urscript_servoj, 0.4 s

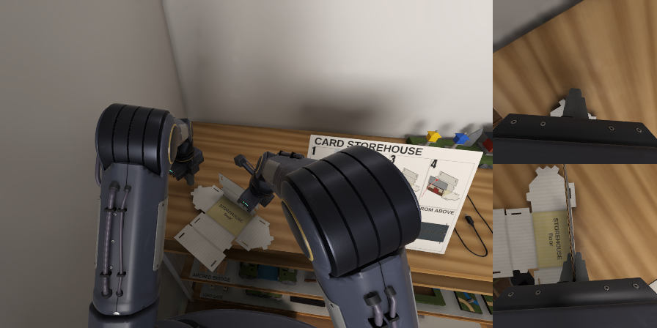R joints -63 49 -46 104 43 36 116, 454 47 63, 21 28 -94, 85 -53 3, 2. L joints -24 47 -43 85 11 54 44, 537 257 39, 2 3 -100, 85 -53 0, 0. Torso joints 518. Base. Camera 53 10 653, 69 7 -72, 11 -99 0
servoj([-1.1035, 0.8503, -0.8022, 1.8164, 0.7546, 0.6250, 2.0173]) # right
rq_move(251) # right
servoj([-0.4255, 0.8145, -0.7558, 1.4847, 0.1893, 0.9360, 0.7726]) # left
rq_move(255) # left
set_torso([0.518])
set_base([0.000, 0.000, 0.0000])

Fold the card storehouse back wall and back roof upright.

servoj([-1.0994, 0.8528, -0.7981, 1.8164, 0.7563, 0.6248, 2.0138]) # right
rq_move(255) # right
servoj([-0.4273, 0.8175, -0.7545, 1.4840, 0.1915, 0.9349, 0.7760]) # left
set_base([0.000, 0.000, 0.0002])
